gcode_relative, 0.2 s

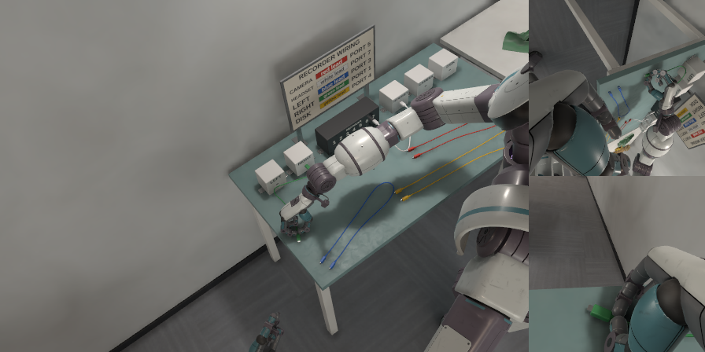R 670 48 -2, -12 28 -95, 86 51 4, 0, tips 25 45 132, 29 64 135, 9 55 83. L 537 433 216, -4 -91 41, -3 41 91, 11, tips 21 -36 153, 23 -80 155, 9 -54 93. Base. Camera 108 778 1560, 40 -47 -79, -88 -44 -19

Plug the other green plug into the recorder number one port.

T1 G91 G1 X-0.4 Y0.5 Z2.7 A0.0 B0.0 C0.0 S0.1
T1 M100 (index) 0.5 -1.7 -0.9
T1 M100 (middle) 0.0 0.1 -2.6
T2 G91 G1 X0.0 Y0.0 Z0.0 A0.0 B0.0 C0.0 S10.8
